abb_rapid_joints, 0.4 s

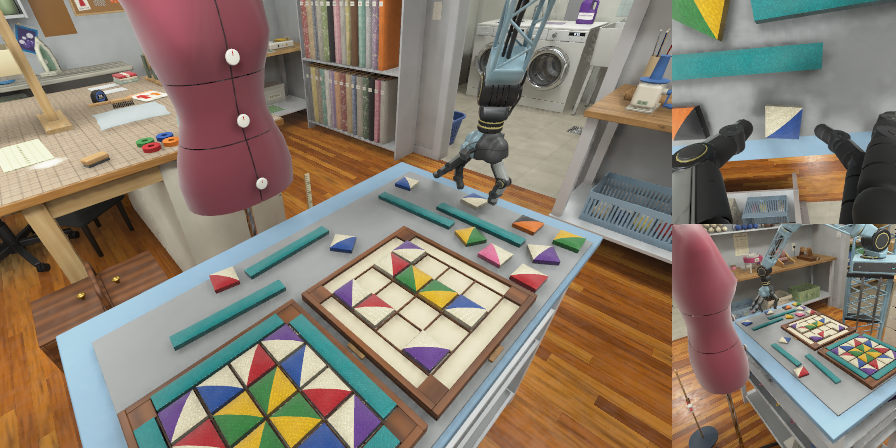R joints 54 61 -21 90 33 35 -49, 335 -672 54, 0 0 -100, 74 -68 0, 85, tips 0 -55 176, 30 122 160, 0 53 178, -30 124 157. Torso joints 663. Base. Camera 499 240 563, 22 -78 -58, -97 -24 -5
MoveAbsJ [53.5,61.3,-20.7,89.8,32.7,35.2,-48.9], vmax, fine, tool0;
g_MoveTo 84.5;
Set_thumb [0.0,-54.9,175.8];
Set_index [30.3,121.7,159.7];
Set_middle [0.0,52.9,178.3];
Set_ring [-30.3,124.3,157.2];
Set_torso [663.0];
Set_base [0.0,0.0,0.0];

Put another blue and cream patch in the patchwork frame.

MoveAbsJ [53.8,62.2,-20.4,89.4,33.0,34.5,-48.7], vmax, fine, tool0;
g_MoveTo 69.6;
Set_thumb [0.0,-46.2,175.8];
Set_index [30.3,125.5,155.9];
Set_middle [0.0,44.3,178.4];
Set_ring [-30.3,123.6,157.5];
